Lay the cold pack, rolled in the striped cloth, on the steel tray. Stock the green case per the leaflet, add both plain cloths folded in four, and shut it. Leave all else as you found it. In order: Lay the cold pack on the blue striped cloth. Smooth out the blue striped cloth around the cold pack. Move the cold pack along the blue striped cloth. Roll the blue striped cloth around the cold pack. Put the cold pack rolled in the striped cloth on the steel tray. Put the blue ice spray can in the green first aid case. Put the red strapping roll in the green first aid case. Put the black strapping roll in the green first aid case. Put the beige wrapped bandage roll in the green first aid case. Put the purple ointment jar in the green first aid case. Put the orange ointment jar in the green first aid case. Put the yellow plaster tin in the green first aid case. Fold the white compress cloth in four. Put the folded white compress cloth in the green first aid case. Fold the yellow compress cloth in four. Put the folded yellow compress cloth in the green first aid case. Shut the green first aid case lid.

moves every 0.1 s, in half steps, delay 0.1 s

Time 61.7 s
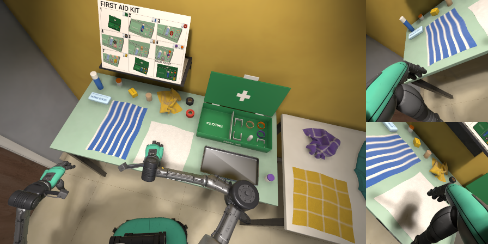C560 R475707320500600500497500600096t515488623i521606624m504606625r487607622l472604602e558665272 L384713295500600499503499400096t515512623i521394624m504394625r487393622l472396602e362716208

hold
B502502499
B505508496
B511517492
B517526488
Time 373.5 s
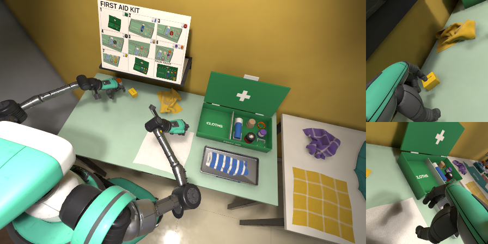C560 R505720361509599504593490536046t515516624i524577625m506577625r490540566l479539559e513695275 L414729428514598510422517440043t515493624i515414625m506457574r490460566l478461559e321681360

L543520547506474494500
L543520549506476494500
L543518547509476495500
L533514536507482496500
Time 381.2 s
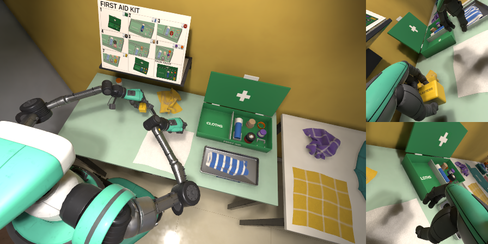C560 R497720368508600505591490541046t515516624i524577625m506577625r490540566l479539559e507695286 L448720402525597504404526487024t515482624i515430625m506455562r490458556l478458551e331685366

B502531560
B502529557
B501523546
B500515529
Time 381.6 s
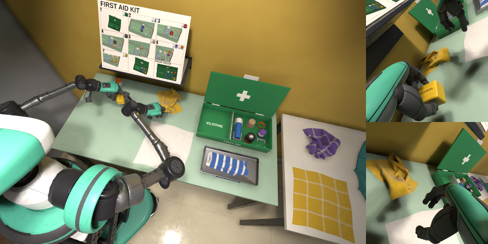C560 R466720390508599506583490556046t515516624i524577625m506577625r490540566l479539559e492695309 L412720415525596508408527471024t515482624i515430625m506455562r490458556l478458551e306685359

hold
B501501503
B501501502
B500502504
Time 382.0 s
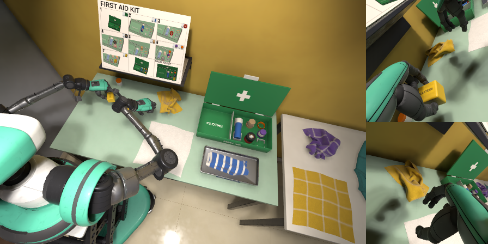C560 R461720393508599506581490558046t515516624i524577625m506577625r490540566l479539559e490695312 L405720415525596509409526468024t515482624i515430625m506455562r490458556l478458551e302685357

B500503505
B501504507
B501505508
Lt500484497r500499500 B500505510
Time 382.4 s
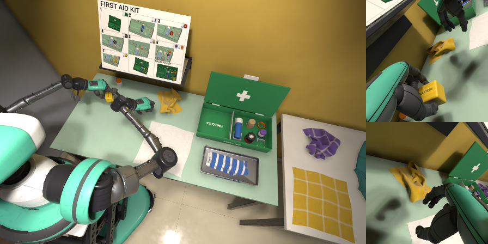C560 R457719395508599507579490560046t515516624i524577625m506577625r490540566l479539559e488695314 L401720416525596510410526466024t515482624i515430625m506455562r490458556l478458551e299685356

B500505511
B501506512
B501507513
B501508515
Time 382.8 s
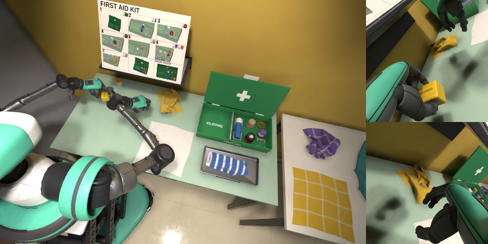C560 R452720397508599507578490562046t515516624i524577625m506577625r490540566l479539559e485695317 L395720417524596510411526464024t515482624i515430625m506455562r490457556l478458551e295685355

B500508516
B501508516
B501509517
B501509518
